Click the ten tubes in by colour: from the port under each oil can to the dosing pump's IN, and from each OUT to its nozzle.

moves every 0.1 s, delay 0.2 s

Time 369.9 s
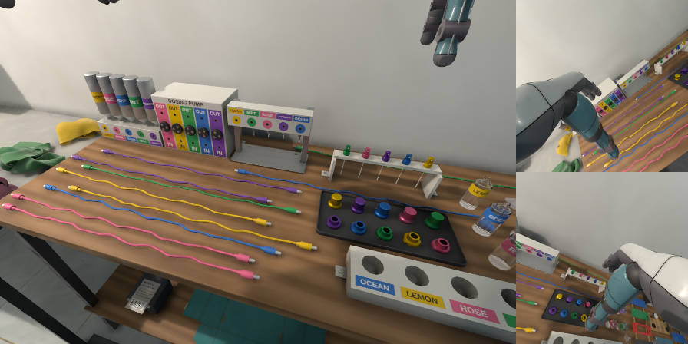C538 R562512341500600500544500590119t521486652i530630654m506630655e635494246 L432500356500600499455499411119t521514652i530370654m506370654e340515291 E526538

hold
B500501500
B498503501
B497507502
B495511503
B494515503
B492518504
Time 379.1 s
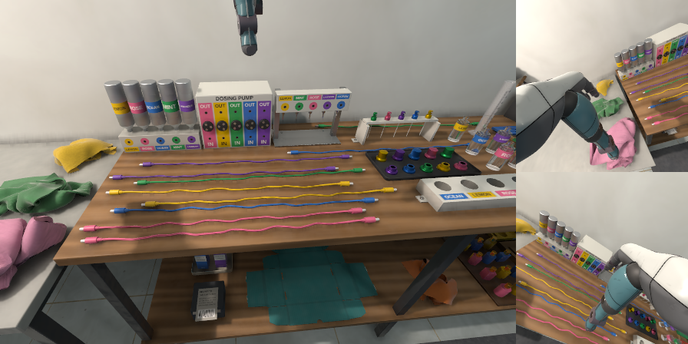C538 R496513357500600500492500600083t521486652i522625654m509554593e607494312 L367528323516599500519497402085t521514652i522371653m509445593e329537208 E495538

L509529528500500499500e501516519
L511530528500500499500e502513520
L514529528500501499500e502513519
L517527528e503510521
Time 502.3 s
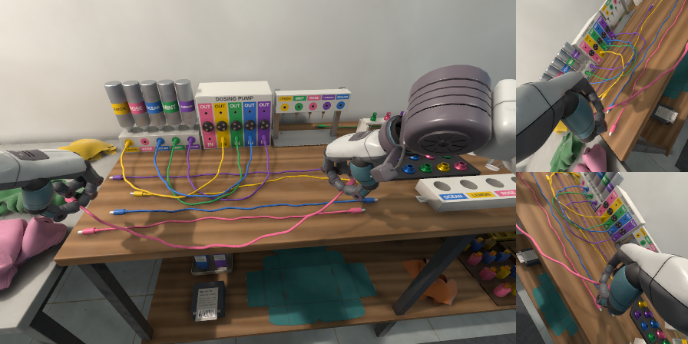C538 R544583347518598509443504582000t525548634i528565636m509556578e655531279 L411584334486598514454506411000t524451634i527433636m509446588e330534219 E495538

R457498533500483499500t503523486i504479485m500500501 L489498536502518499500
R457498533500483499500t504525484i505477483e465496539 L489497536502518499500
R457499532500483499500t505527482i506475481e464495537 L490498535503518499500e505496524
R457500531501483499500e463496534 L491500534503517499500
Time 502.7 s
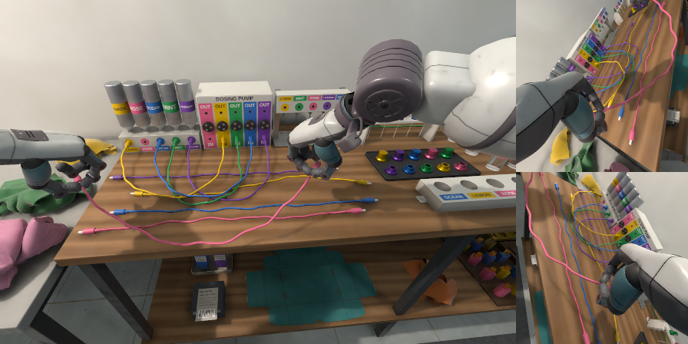C538 R529581358520597511426507567000t524548634i528565636m509556578e645530292 L407582346491598519435508425000t524451634i527433636m509446589e330534224 E495538

R457502530501485501500i506475481 L494501534503515499500
R458505529502486503500 L498506533502514498500
R458509529502487504500 L501509532502513498500
R459511528502488504500e467512523 L503511531503512498500
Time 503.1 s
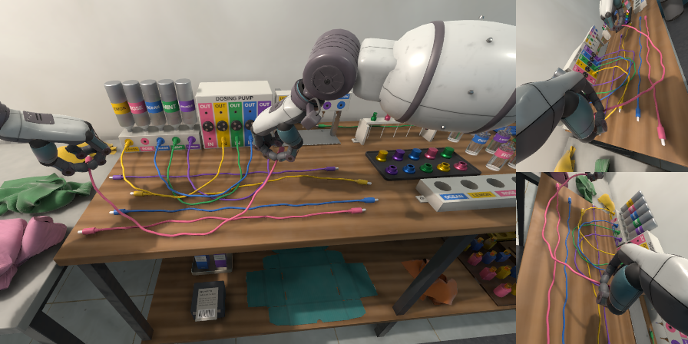C538 R508581373517597516411508545000t524549634i528565636m509556579e626529310 L404582363499597524417513445000t524451634i527433636m509446589e334533239 E495538

R458510528502488504500e467511521 L503510531503511498500
R458509527503488505500e466513520 L502510531502511498500
R458510528503488505500e464515519 L503509532502512498500
R459512528502488505500e462518518 L503511532502512497500
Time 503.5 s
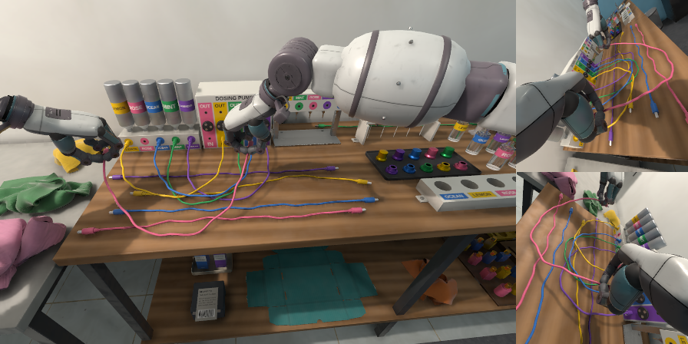C538 R490585385509598520404503528000t524549634i528565636m509556579e611533320 L405586377507596527409517461000t524451634i527433636m509446589e338536252 E495538

R460510528502488505500e463519515 L503510532503511497500
R462511527503489505500e462520514 L502512531502510498500
R469512526503490508500 L502512529502509499500
R481515523502492511500 L501514525501506499500
